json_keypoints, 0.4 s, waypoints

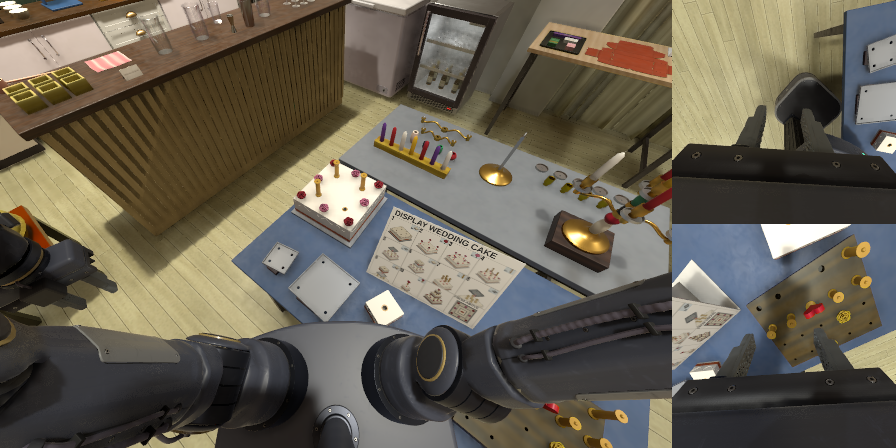R 76 -544 254, 0 2 -100, -91 -40 -1, 70. L 198 442 381, 0 0 -100, 58 -81 1, 41. Base. Head -1 56. Camera 40 -2 829, 56 -1 -83, -3 -100 0
{"right": {"points": [75.3, -546.3, 373.6, 117.1, -526.3, 254.1, 34.7, -562.6, 253.1]}, "left": {"points": [197.0, 442.3, 500.7, 215.4, 416.9, 380.9, 179.8, 467.0, 380.5]}, "base": [0.0, 0.0, 0.000], "head": [-0.026, 0.977]}

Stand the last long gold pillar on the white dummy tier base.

{"right": {"points": [-4.7, -648.2, 273.4, 25.8, -650.3, 153.4, -35.5, -646.9, 153.4]}, "left": {"points": [198.1, 441.6, 500.7, 216.4, 416.3, 380.8, 180.8, 466.4, 380.5]}}
